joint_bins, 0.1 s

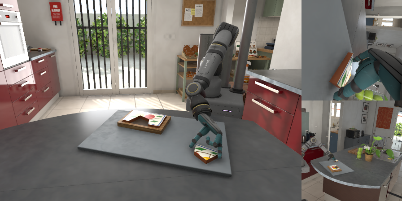R joints -23 42 -30 101 -64 -41 0, 629 56 31, 68 -19 -70, 29 96 2, 58, tips 12 -9 103, 13 87 104, 6 36 62. Torso joints 573. Base. Camera 1204 88 401, -88 -34 -35, -36 93 1

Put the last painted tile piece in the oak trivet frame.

128 128 128 128 128 128 128 183 128 128 128 128 128 128 128 128 128 128 128 128 128
